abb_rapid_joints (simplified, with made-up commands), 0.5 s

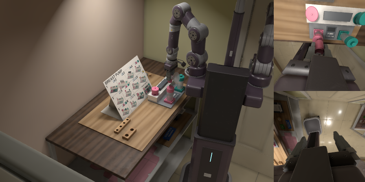R joints 3 12 3 146 0 19 -3, 288 -199 1140, 0 0 -100, 0 -100 0, 94. L joints 62 4 39 134 3 3 4, 154 362 1070, 1 0 -100, 93 -36 0, 30. Torso joints 887. Base. Camera -1636 38 2250, 78 24 -58, 30 -95 0
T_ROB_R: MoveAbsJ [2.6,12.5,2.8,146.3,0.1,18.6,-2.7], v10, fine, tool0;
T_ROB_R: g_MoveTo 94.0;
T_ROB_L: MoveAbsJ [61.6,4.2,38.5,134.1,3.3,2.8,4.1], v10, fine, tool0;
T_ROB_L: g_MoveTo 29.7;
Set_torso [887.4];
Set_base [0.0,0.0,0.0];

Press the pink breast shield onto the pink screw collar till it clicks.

T_ROB_R: MoveAbsJ [2.7,13.5,1.3,147.1,0.1,18.1,-2.8], v20, fine, tool0;
T_ROB_L: MoveAbsJ [63.5,1.0,47.1,131.0,5.4,0.6,7.1], v80, fine, tool0;
T_ROB_L: g_MoveTo 0.0;
Set_base [0.1,-0.1,0.0];
